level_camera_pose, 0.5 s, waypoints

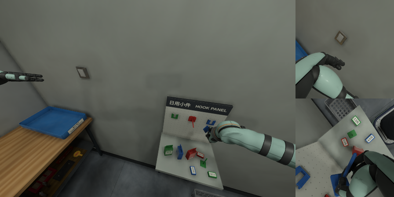R 352 482 368, 15 36 92, -8 93 -35, 0, tips 15 31 90, 16 45 91, 6 37 54. L -376 126 304, 85 26 47, 53 -30 -79, 81, tips 13 10 103, 18 -89 104, 3 -89 105. Base. Camera 750, 0 57 82, 100 0 0
R588620342515536592492593465000t500500500i500500500m500500500 L406532326585526547553470421081t500500500i500500500m500500500 B500500500

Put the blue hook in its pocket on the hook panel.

R601617353541531586445584496000t500503498i501497498 L406531326
